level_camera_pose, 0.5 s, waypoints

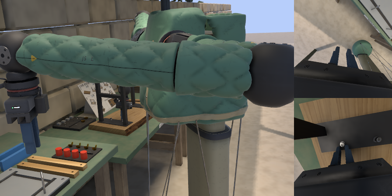R -210 710 2028, -9 98 -19, -91 0 42, 14. L -274 269 623, 0 100 0, -7 0 100, 22. Base. Camera 1491, -2 27 96, 100 6 0
R448678757491598481409500542014 L432567406500600500493500600022 B500500500

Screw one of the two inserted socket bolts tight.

R445678751492597479407500537014 L431568405500600500493500600022 B500500499
